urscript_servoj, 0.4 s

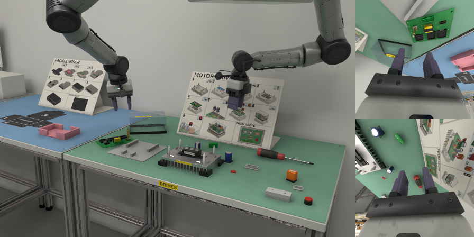R joints 17 39 -68 115 -153 80 33, 292 -148 1028, 7 6 -100, 57 -82 0, 35. L joints 52 43 -96 83 61 -45 36, 492 254 1009, 16 -15 -98, 27 96 -10, 45. Torso joints 692. Base. Camera -852 524 1349, 90 -34 -28, -35 -94 1
servoj([0.2942, 0.6831, -1.1845, 2.0080, -2.6681, 1.3965, 0.5773]) # right
rq_move(159) # right
servoj([0.9142, 0.7429, -1.6711, 1.4460, 1.0611, -0.7825, 0.6248]) # left
rq_move(134) # left
set_torso([0.692])
set_base([0.000, 0.000, 0.0000])

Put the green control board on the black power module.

servoj([0.2946, 0.6833, -1.1840, 2.0088, -2.6673, 1.3968, 0.5773]) # right
servoj([0.8484, 0.5962, -1.6406, 1.1117, 1.1912, -0.8809, 0.8145]) # left
